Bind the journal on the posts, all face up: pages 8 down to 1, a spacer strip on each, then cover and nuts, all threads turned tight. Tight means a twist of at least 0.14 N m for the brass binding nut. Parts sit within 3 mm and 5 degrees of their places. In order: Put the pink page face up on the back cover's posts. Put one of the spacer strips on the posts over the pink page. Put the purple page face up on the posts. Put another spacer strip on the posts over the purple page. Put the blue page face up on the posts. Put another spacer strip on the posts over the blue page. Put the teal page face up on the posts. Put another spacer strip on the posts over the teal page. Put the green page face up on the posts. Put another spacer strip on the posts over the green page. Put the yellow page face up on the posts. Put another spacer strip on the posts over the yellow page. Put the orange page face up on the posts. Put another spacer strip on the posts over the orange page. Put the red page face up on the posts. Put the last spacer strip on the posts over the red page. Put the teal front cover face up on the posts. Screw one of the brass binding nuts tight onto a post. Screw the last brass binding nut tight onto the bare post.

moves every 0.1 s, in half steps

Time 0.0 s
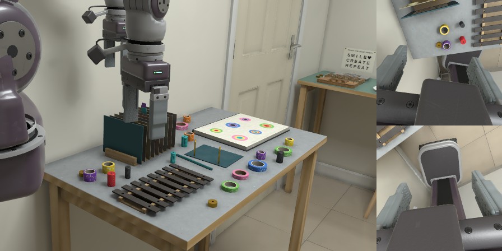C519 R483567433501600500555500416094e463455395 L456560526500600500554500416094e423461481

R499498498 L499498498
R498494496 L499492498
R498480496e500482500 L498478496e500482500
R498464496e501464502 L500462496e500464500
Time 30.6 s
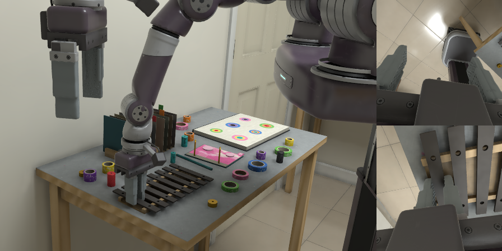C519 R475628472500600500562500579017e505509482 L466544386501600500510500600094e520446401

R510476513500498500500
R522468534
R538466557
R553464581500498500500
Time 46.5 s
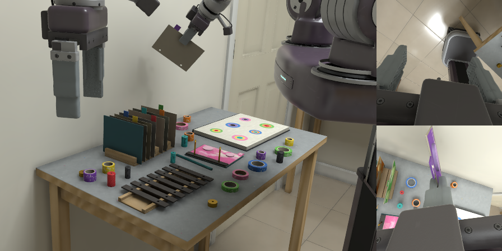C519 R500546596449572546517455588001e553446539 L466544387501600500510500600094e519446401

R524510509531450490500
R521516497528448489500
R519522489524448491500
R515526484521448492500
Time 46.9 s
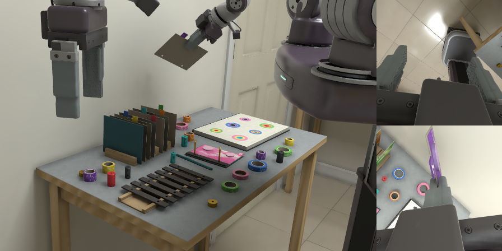C519 R504550595437568538480438576001e557449545 L466544387501600500510500600094e519446401

R512530479518448496500
R511532473515448499500
R511534466513446500500
R511536462512446503500
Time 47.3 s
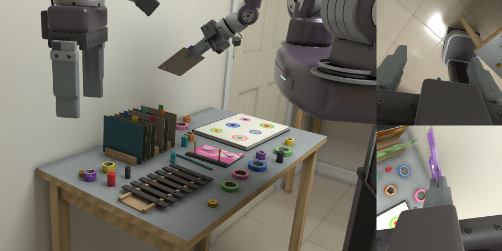C519 R506558589426565517452431554001e559455553 L466544387501600500510500600094e519446401

R512536459511446508500
R515534456508446512500
R517532452506444513500
R521534450507444514500
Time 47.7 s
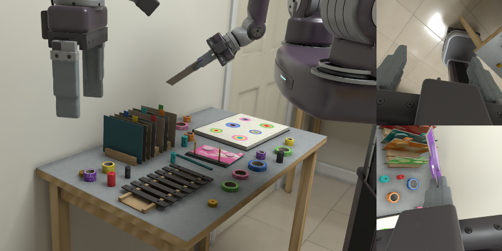C519 R509566579420558489441424527001e562465564 L466544387501600500510500600094e519446401

R527536450507444519500
R533538449506442522500
R541540450504442522500
R548546451504442522500
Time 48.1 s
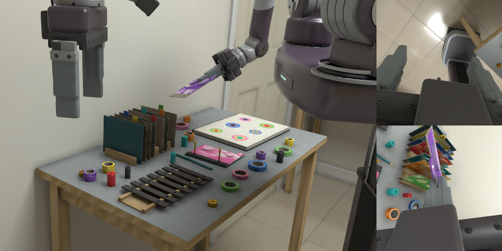C519 R517575568423546456449414499001e565480573 L466544387501600500510500600094e519446401

R557554456505440524500
R562566462507442525500
R560578472508448523500
R553588482508456521500
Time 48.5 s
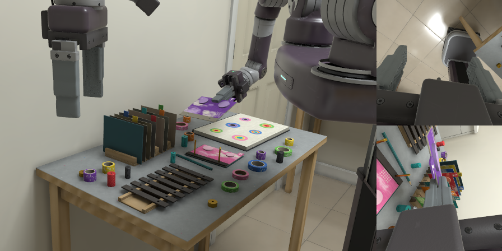C519 R530591562440537429470407477001e568502580 L466544387501600500510500600094e519446401

R542592491507468514500
R528582498508480507500
R512560501506492504500
R503536501
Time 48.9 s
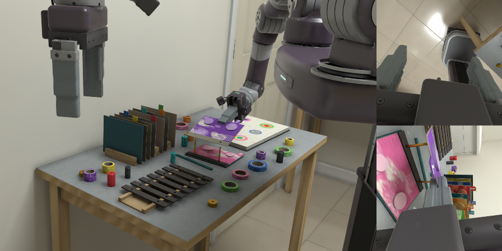C519 R535607561448535422480406471001e569522580 L466544387501600500510500600094e519446401

R502514499502500499500
hold
hold
R502500499
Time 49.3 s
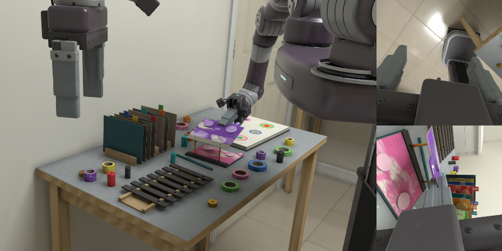C519 R535608562448536423479407471001e569524580 L466544387501600500510500600094e519446401

R502502499502500499500
R503504501
R503504501
R502506499
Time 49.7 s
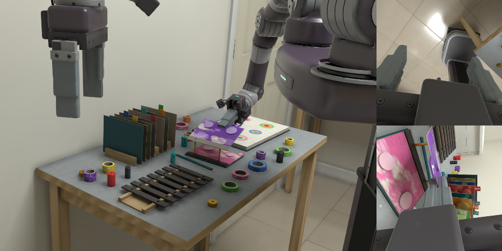C519 R535609562448536423479407470001e569525580 L466544387501600500510500600094e519446401

R502506499
R502506499
R502506499
hold
